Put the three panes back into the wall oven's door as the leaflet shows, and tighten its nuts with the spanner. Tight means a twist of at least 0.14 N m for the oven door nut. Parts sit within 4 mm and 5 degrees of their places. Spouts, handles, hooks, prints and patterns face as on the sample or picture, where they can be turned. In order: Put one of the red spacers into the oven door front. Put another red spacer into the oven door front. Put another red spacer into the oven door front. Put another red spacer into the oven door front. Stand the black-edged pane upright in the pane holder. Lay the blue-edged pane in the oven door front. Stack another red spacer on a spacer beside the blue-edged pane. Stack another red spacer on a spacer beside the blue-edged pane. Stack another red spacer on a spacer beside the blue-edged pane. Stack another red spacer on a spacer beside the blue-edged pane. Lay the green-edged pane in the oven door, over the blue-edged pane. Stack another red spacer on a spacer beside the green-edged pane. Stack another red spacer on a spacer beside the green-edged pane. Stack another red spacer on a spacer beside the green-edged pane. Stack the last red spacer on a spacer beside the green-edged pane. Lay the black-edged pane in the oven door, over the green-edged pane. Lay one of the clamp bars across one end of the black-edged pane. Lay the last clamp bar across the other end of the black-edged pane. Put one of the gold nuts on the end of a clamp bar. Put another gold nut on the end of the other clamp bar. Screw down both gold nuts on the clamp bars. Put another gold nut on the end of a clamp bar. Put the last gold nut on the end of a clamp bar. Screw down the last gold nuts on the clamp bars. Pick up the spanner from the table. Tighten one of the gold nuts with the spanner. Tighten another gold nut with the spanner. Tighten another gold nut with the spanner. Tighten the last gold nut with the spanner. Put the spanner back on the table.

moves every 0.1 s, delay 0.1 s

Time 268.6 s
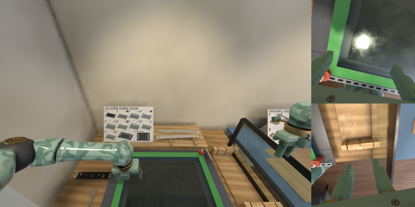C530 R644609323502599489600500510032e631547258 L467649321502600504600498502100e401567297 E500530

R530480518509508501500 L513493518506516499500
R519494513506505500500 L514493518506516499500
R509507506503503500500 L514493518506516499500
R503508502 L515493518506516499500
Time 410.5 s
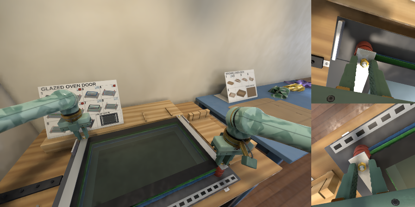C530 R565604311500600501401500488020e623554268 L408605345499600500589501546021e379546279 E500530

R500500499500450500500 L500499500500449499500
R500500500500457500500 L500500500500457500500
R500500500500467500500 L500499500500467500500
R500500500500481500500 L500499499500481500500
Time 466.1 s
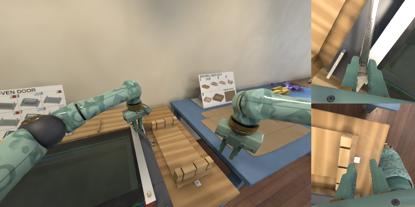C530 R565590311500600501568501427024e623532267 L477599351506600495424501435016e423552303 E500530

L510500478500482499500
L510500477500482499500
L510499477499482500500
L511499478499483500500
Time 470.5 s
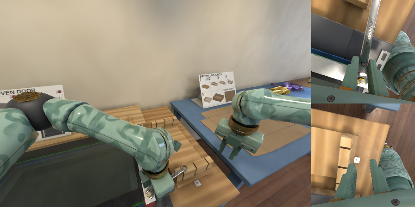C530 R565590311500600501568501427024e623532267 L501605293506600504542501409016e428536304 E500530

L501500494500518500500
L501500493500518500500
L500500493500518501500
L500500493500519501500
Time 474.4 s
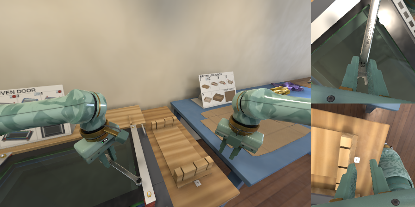C530 R565590311500600501568501427024e623532267 L461588304506600497447501415016e388540287 E500530

B500503511
B500507523
B500511535
B500515546
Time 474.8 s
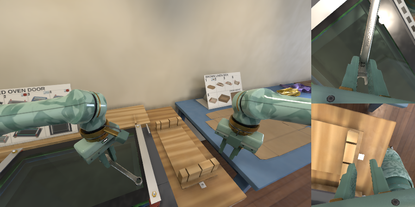C530 R565590311500600501568501427024e624532266 L460588304506600497447501415016e389540288 E500530

B499517555
B499520563
B499521569
B499523573
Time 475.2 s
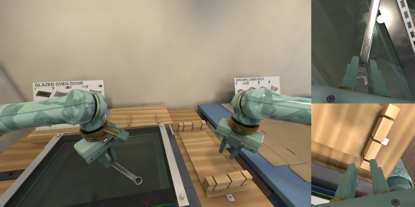C530 R565590311500600501568501427024e626532264 L461588304506600497447501415016e391540290 E500530

B498523575
B498523575
B499523572
B499522568
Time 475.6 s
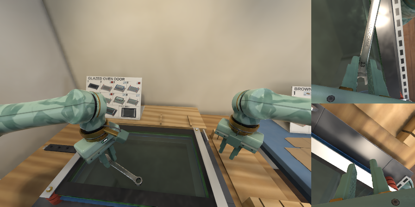C530 R565590311500600501568500427024e626532264 L461588304507600497447501415016e392540290 E500530

B499519563
B499517556
B500514546
B500511535
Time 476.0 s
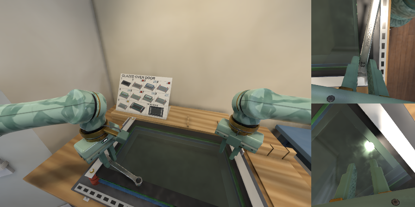C530 R565590311500600501568500427024e625532265 L461588304507600497447501415016e390540289 E500530

B500507523
B500504511
hold
hold
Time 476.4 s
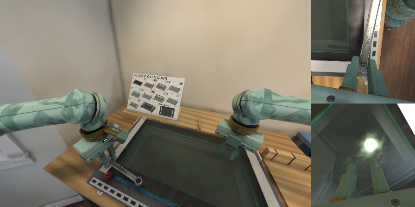C530 R565590311500600501568500427024e623532267 L461588304507600497447501415016e388540287 E500530

hold
hold
L501505500
L502512500
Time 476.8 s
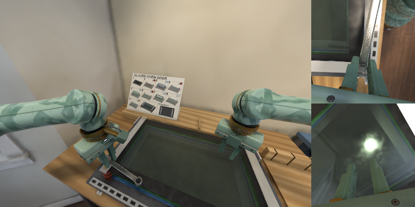C530 R565590311500600501568501427024e623532267 L461588305506600497447501415016e388540287 E500530

L503519500500501500500
L503522500
L503518500500501499500
L502512500
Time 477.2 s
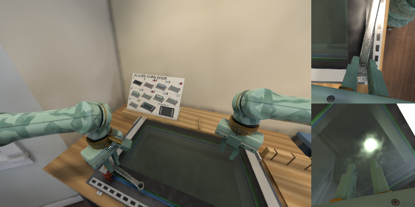C530 R565590311500600501568501427024e623532267 L462597305506600497446501416016e389545288 E500530

L501506500
hold
hold
hold
L501504499
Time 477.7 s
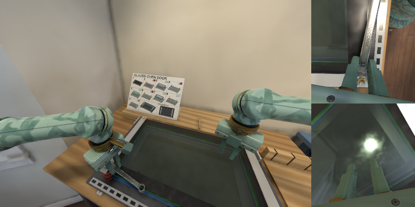C530 R565590311500600501568501427024e623532267 L462600305507600497446501416016e389548288 E500530

L502509499499501499500
L501511499
L500509499
L500505499
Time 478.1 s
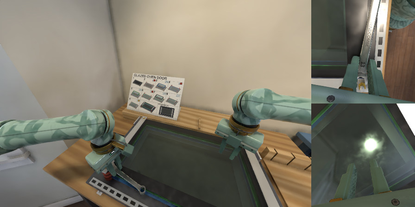C530 R565590311500600501568501427024e623532267 L463603305507600496445500416016e389551288 E500530

hold
hold
hold
L499499500500498500500
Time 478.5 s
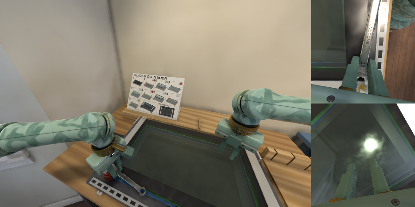C530 R565590311500600501568501427024e623532267 L463605305507600496445501416016e389552288 E500530

L499499502500495500500
L499500503500494499500
L499500502500494499500
L498499501500496500500
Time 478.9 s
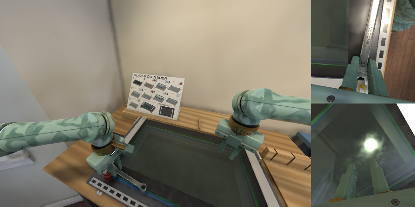C530 R565590311500600501568501427024e623532267 L462605306508600496451501413016e389551287 E500530

L497499501500498500500
L497499500
L497499500
hold
